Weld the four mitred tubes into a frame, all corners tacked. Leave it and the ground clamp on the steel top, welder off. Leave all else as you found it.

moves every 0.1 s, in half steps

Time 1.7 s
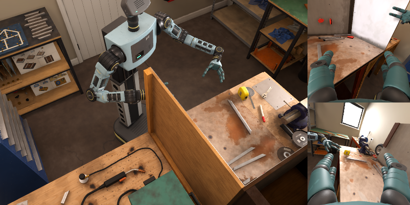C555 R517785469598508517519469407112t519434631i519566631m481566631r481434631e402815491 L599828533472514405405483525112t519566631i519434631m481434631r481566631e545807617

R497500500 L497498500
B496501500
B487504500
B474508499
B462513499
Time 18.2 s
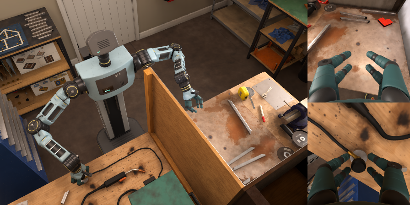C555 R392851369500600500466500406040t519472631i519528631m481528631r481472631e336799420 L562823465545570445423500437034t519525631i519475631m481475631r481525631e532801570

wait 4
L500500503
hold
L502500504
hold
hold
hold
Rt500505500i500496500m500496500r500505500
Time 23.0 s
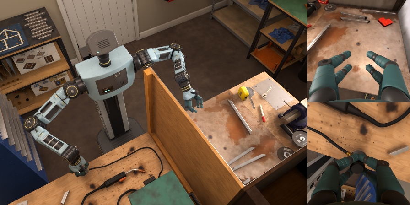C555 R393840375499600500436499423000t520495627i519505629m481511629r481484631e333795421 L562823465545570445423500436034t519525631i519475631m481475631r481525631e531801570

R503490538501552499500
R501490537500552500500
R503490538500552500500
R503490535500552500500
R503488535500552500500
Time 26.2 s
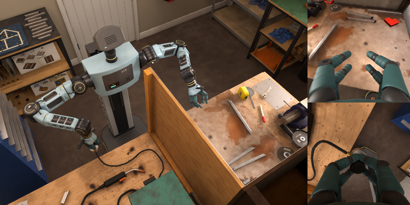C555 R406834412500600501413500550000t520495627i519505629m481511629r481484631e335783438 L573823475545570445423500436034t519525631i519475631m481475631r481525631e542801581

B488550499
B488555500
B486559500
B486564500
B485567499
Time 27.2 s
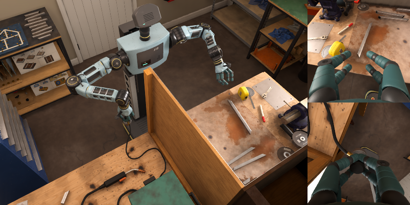C555 R455834459500600500414500551000t520495627i519505629m481511629r481484631e384782485 L622823521545570445423500437034t519525631i519475631m481475631r481525631e592801627

B484568499
B485565500
B486562500
B487558500
R499500499 B488554499
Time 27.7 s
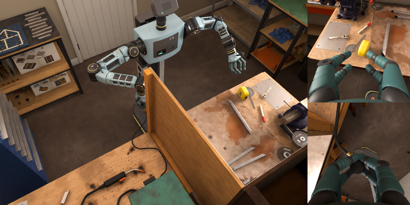C555 R480834483500600500414500551000t520495627i519505629m481511629r481484631e409782509 L647823545545570444422499437034t519525631i519475631m481475631r481525631e617801650

B489548499
B490543500
B491536500
B493530500
B495523500
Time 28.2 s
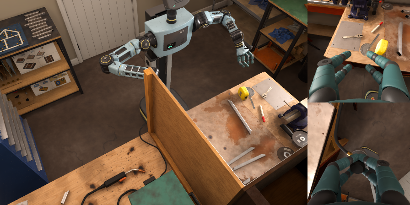C555 R496834498500600500414500551000t520495627i519505629m481511629r481484631e424782524 L663824560544570444422499437034t519525631i519475631m481475631r481525631e633801665

B497515500
B498508500
hold
hold
hold
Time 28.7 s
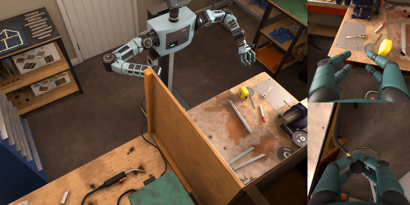C555 R499834500500600500414500551000t520495627i519505629m481511629r481484631e428782527 L666823562545570444422500437034t519525631i519475631m481475631r481525631e636801668

hold
hold
R505498491500516500500
R509500481500530500500
R513500471500544500500
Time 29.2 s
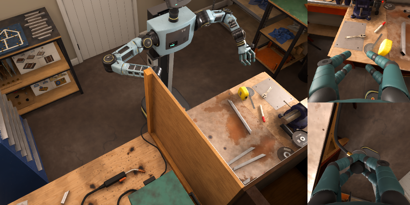C555 R500834499500600500417500556000t520495627i519505629m481511629r481484631e428784526 L666823563545570444422500437034t519525631i519475631m481475631r481525631e636801668

R516500465499548499500
R516500465499550499500
R516500465499550499500
R517500467499550501500
R516500465499550501500
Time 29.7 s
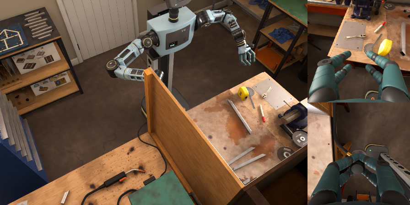C555 R503835492500600500441500581000t520495627i519505629m481511629r481484631e433792522 L666823563545570444422500437034t519525631i519475631m481475631r481525631e636801668

R516500465499550501500
R516500465499552499500
R517500467499552499500
R516500465499550499500
R517502464497550500500e532516480
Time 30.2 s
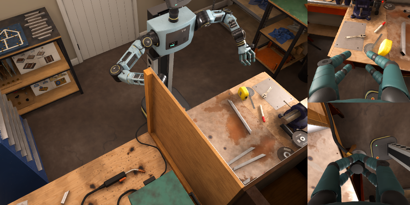C555 R506835485500600500472500596000t520495627i519505629m481511629r481484631e440798518 L666823562545570444422500437034t519525631i519475631m481475631r481525631e636801668

R518502462497550500500e530508479
R520504461497550500500e533506479
R521506457497550500500e536510479
R521508454499550499500e540508477
R522510450499550499500e539502476
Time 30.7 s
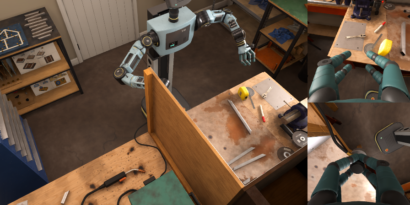C555 R510837477500600500506500600000t520495627i519505629m481511629r481484631e446800515 L666823563545570444422500437034t519525631i519475631m481475631r481525631e636801668

R523512448499550499500e542502476
R525512447499550499500
R525512447497550500500
R525512447497552500500
R526512448497550500500
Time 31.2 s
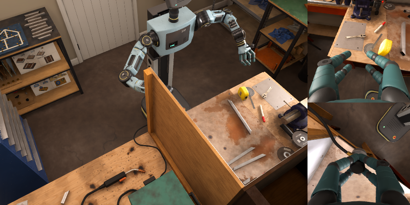C555 R515840466500600500540500592000t520495627i519505629m481511629r481484631e455802510 L666823562545570444422500437034t519525631i519475631m481475631r481525631e636801668

R525512450499550499500
R525512450499548499500
R524514451497546500500
R521516457497540500500
R517520464497532500500
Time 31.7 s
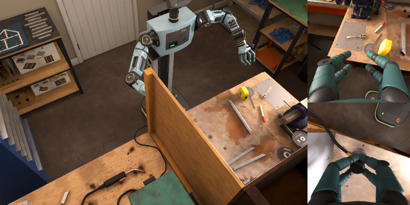C555 R520843456500600500567500574000t520495627i519505629m481511629r481484631e465803507 L666823563545570444422500437034t519525631i519475631m481475631r481525631e636801668

R513522474
R509526481499510499500
R505528486
R504528490
R503520494497500500500t499518489
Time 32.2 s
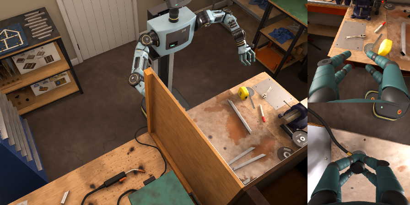C555 R522848452500600500574500567000t520495627i519505629m481511629r481484631e469804506 L666823563545570444422500437034t519525631i519475631m481475631r481525631e636801668

R500512497
hold
hold
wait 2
R499498501500500500500t499514491i500470477m500471481r500536477
Rt499499499i500489492m500488493r500518491
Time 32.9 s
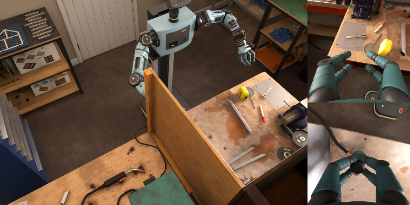C555 R522850451500600499574501567000t520495627i519505629m481511629r481484631e470804507 L666823563545570444422500437034t519525631i519475631m481475631r481525631e636801668

Rt499481504i500515501m500511501r500495499
Rt499475504i500525502m500519502r500486500
Rt499476504i500528502m500521502r500484500
Rt499487501i500519501
Rt499496500i500507500m500506500r500495500
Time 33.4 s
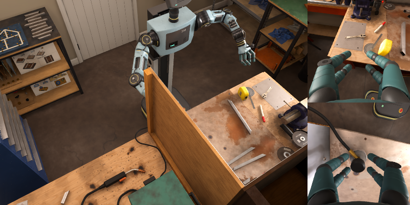C555 R522850451500600499574501567045t519469631i519530631m481530631r481470631e470804506 L666823563545570444422500437034t519525631i519475631m481475631r481525631e636801668

Rm500501500
Rt500501500i500499500m500499500
hold
Ri500499500
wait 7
R499484501
R499458501
R497440506500494500500
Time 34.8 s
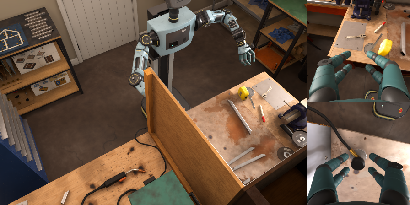C555 R523847451500600499574501567046t519469631i519531631m481531631r481469631e470804506 L666823563545570444422500437034t519525631i519475631m481475631r481525631e636801668

R496438513500484500500
R494450521501472499500
R491468530501462499500
R489480536501454501500
R489486539501450501500
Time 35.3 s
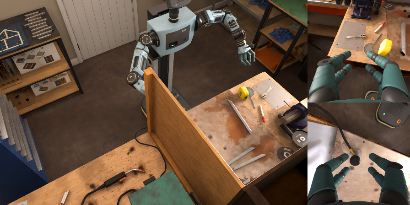C555 R521839455500600499558501581046t519469631i519531631m481531631r481469631e467801506 L666823563545570444422500437034t519525631i519475631m481475631r481525631e636801668

R487490540501446501500
R487490540500446500500
R487490540500446500500
R489490541501448499500e469488507
R487490540501448501500e468480505
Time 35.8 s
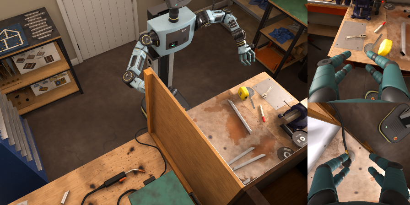C555 R519837463500600499526501597046t519469631i519531631m481531631r481469631e460800508 L666823563545570444422500437034t519525631i519475631m481475631r481525631e636801668

R487492537501448501500
R484492535499448504500
R480494528498450509500
R477494522493452513500
R471496517491454519500
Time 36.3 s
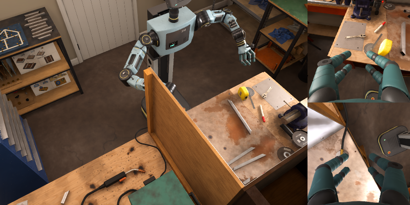C555 R516836469495600496492503600046t519469631i519531631m481531631r481469631e454797509 L666823563545570444422500437034t519525631i519475631m481475631r481525631e636801668

R469498513488454522500
R466498510487454523500
R466498510487454523500
R465498508487454523500
R465498508485454522500
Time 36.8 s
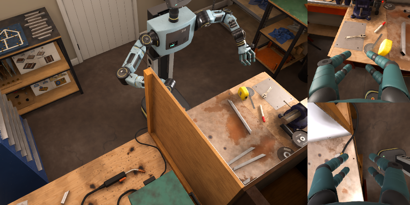C555 R509836470483597484460508591046t519469631i519531631m481531631r481469631e451795510 L666823563545570444422500437034t519525631i519475631m481475631r481525631e636801668

R465500508485454522500
R465500508485454522500
R464500510487456523500
R464498510487456523500
R464500510487456523500
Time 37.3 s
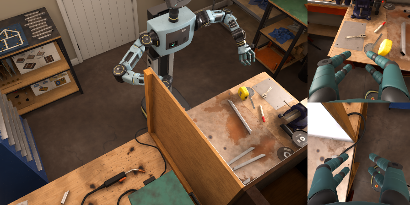C555 R503836471476592468433508574046t519469631i519531631m481531631r481469631e444793513 L666823563545570444422500437034t519525631i519475631m481475631r481525631e636801668

R466500510487454523500
R465500508487454523500
R464500510487454523500
R464500510485454522500
R469500510488462519500
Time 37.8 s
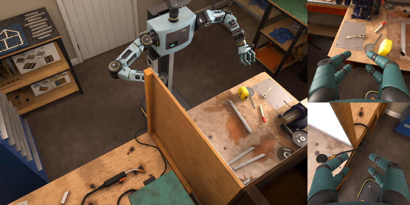C555 R496836472475584452413502549046t519469631i519531631m481531631r481469631e437789518 L666823563545570444422500437034t519525631i519475631m481475631r481525631e636801668

R480498506
R490498505497488506500
hold
R499500501
hold
hold
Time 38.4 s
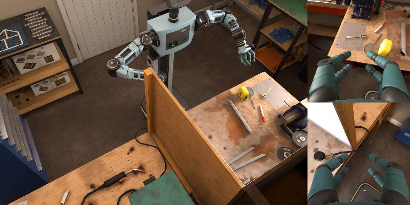C555 R494836472476582448409500542046t519469631i519531631m481531631r481469631e434787521 L666823563545570444422500437034t519525631i519475631m481475631r481525631e636801668

hold
hold
R497500500
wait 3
R499500501 L499500501
R499508501e501510499 L499508501e500508500
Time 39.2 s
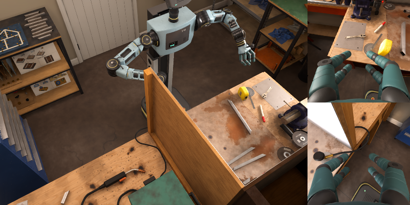C555 R494836472476582448409500542046t519469631i519531631m481531631r481469631e433787521 L666823563545570444422500437034t519525631i519475631m481475631r481525631e636801668

R499522501e501524499 L499522501e500522500
R499532501e501534499 L499532501e500534500
R499532501e501534499 L499532501e501534499
hold
hold
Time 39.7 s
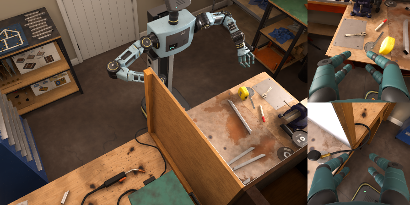C555 R494841472476582448409500542046t519469631i519531631m481531631r481469631e433792521 L666829562545570444422500437034t519525631i519475631m481475631r481525631e636806668

R499502501
hold
hold
L535488524500486500500t500508500i500491500m500491500r500508500
L571474547500470500500t500513500i500487500m500487500r500513500
L599464570500458500500e492510506
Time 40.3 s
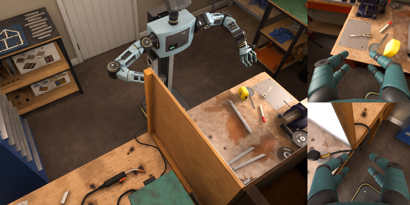C555 R494841472476582448409500542046t519469631i519531631m481531631r481469631e433792521 L672827566549570448428499431051t519534631i519467631m481467631r481533631e635807668

L609462582500454500500e493508505
L611464589500452500500e493506505
L608466595501450499500e494506503
L604472602501450499500e494504503
L599476608501450499500e493506505
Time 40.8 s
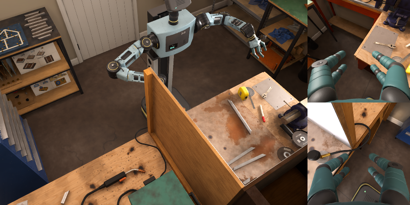C555 R494841472476582448409500542046t519469631i519531631m481531631r481469631e433792521 L694820584562570466453499412059t519538631i519463631m481463631r481538631e634809669

L594482614501450499500e492506506
L589488618501450499500e492508506
L584494621501450499500e492508506
L575498619500452500500e492506506
L553500590501464499500
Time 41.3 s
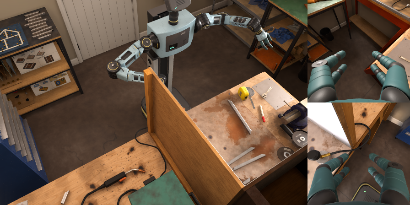C555 R494841472476582448409500542046t519469631i519531631m481531631r481469631e433793521 L711819607570571487483499401059t519538631i519462631m481463631r481538631e632811670

L530500555501478499500
hold
L502498510
hold
hold
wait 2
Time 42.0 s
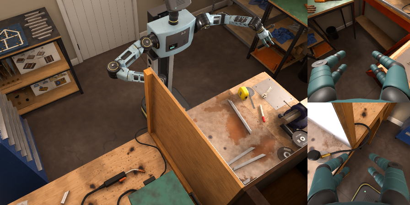C555 R494841472476582448409500542046t519469631i519531631m481531631r481469631e433792521 L713819611571570492489500401059t519538631i519462631m481463631r481538631e631811671

B501499498
B505497492
B510494482
B516491472
B521488462
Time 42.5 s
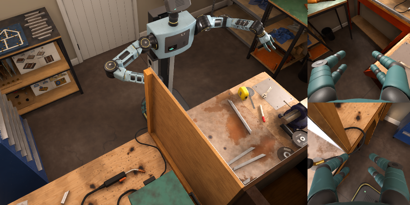C555 R486841469473582450412500548046t519469631i519531631m481531631r481469631e429792521 L713819595570570488483500401059t519538631i519462631m481463631r481538631e634811661

B526485453
B530482445
B534479439
B537477432
B540475426
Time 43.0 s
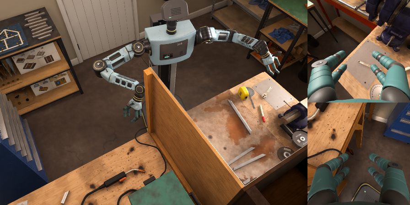C555 R458841461464582456423500563046t519469631i519531631m481531631r481469631e411792523 L705819542567570475465500406059t519538631i519462631m481463631r481538631e640811619

B543473422
B544472419
B545471416
B546470415
B546470415
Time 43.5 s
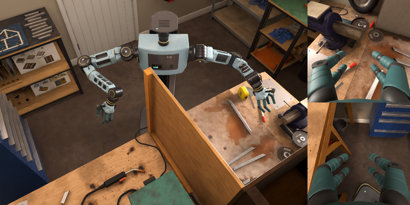C555 R408841461452582470447500585046t519469631i519531631m481531631r481469631e386792533 L668819457555570455437500423059t519538631i519462631m481463631r481538631e633811558

B545471417
B543472419
B542474423
B539475428
B536478434
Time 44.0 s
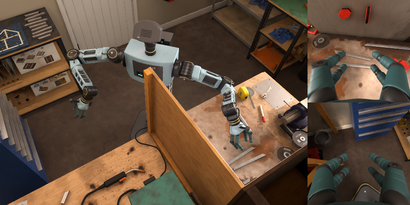C555 R367841473445582485473500596046t519469631i519531631m481531631r481469631e366792550 L615819398540570442418500443059t519538631i519463631m481463631r481538631e610811503

B533480440
B529483448
B524485456
B519489465
B514492475
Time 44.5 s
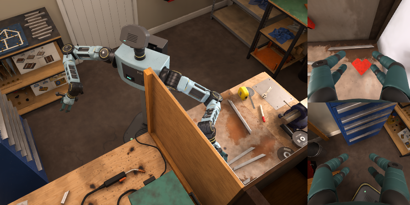C555 R345841486444582494489500599046t519469631i519531631m481531631r481469631e356792563 L577819370530570436409500458059t519538631i519463631m481463631r481538631e587811473

B509495485
hold
hold
hold
hold
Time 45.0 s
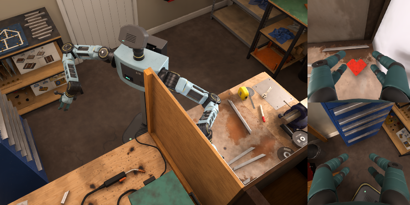C555 R343841488443582495491500600046t519469631i519531631m481531631r481469631e355792564 L574819368529570435409500459059t519538631i519462631m481463631r481538631e583811469

hold
L497498500
hold
hold
L507500504500498500500
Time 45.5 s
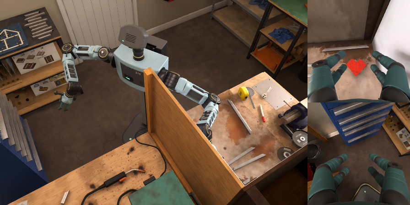C555 R343841487443582495491500600046t519469631i519531631m481531631r481469631e355792564 L573819368529570435409500459059t519538631i519462631m481463631r481538631e583811468

L543506507500486500500
L583514511500474500500
L615520517500464500500
L630526522500460500500e501512520
L634532529500458500500e501510520
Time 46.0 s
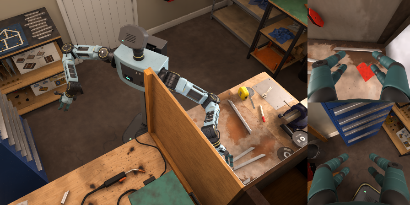C555 R343841487443582495491500600046t519469631i519531631m481531631r481469631e355792564 L591822370540571442418499443059t519538631i519462631m481463631r481538631e583813471

L633538533500458500500e501510520
L630540539500458500500e499512518
L628546542499458499500e498512517
L625548548500458497500e498512517
L622552550500458497500e498510514
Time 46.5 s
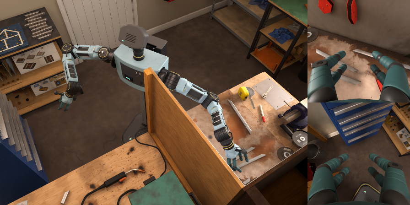C555 R343841487443582495491500600046t519469631i519531631m481531631r481469631e355792564 L616831377554571455436499423059t519538631i519462631m481463631r481538631e583816475

L620554556501458499500e499508513
L617556559501458499500e498508511
L616558563500460500500e498508509
L609554562500462500500e497506506
L578540548499472499500
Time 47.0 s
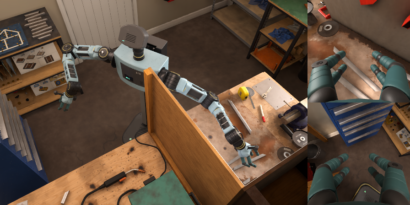C555 R343841487443582495491500600046t519469631i519531631m481531631r481469631e355792564 L639842389564571471459500409059t519538631i519462631m481463631r481538631e582817477

hold
L518508513
hold
hold
L500498503
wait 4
L499498504
hold
hold
hold
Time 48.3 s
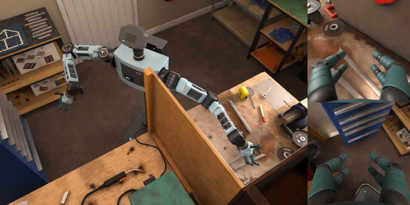C555 R343841487443582495491500600046t519469631i519531631m481531631r481469631e355792564 L642844391566571474463500407059t519538631i519462631m481463631r481538631e582818477

L501528501
L501556501
L501566501501500501500
L500558503
L500544503e497506500
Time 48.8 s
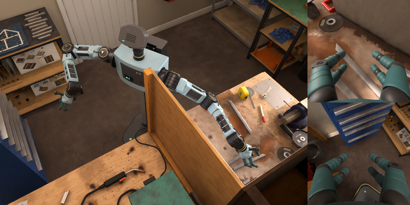C555 R343841487443582495491500600046t519469631i519531631m481531631r481469631e355792564 L643852391566571474464500407059t519538631i519463631m481463631r481538631e581820477

L500536503500500500500
L499526504
hold
hold
hold
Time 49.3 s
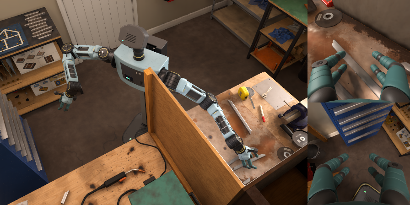C555 R343841487443582495491500600046t519469631i519531631m481531631r481469631e355792564 L643857391566571475464500407059t519538631i519462631m481463631r481538631e581821477

hold
L507498487
L516500471
L521498457
L522498455
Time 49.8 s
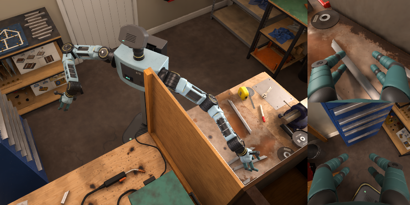C555 R343841487443582495491500600046t519469631i519531631m481531631r481469631e355792564 L645858387566571475464500407059t519538631i519463631m481462631r481538631e581819473

L517496467499500499500
hold
hold
hold
hold
hold
